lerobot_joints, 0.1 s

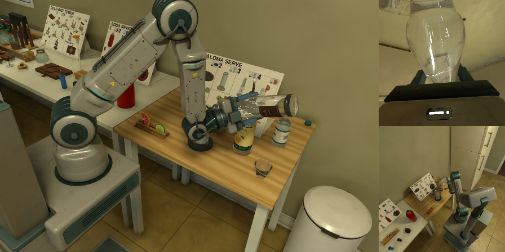R joints 37 41 0 134 -1 -96 66, 513 -339 294, 79 -58 21, 9 44 89, 68. Torso joints 598. Base. Camera -302 -602 774, 69 44 -57, 57 -82 4
{"j1.pos": 37.3, "j2.pos": 40.5, "j3.pos": 0.1, "j4.pos": 133.9, "j5.pos": -0.9, "j6.pos": -96.5, "j7.pos": 66.0, "grip.pos": 62, "t1.pos": 598.4, "forward.pos": 0.0, "left.pos": 0.0, "turn_left.pos": 0.0}

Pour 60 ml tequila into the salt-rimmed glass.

{"j1.pos": 37.4, "j2.pos": 40.5, "j3.pos": 0.2, "j4.pos": 133.9, "j5.pos": -1.0, "j6.pos": -96.4, "j7.pos": 66.3, "grip.pos": 47, "t1.pos": 598.6, "forward.pos": 0.0, "left.pos": 0.0, "turn_left.pos": 0.0}
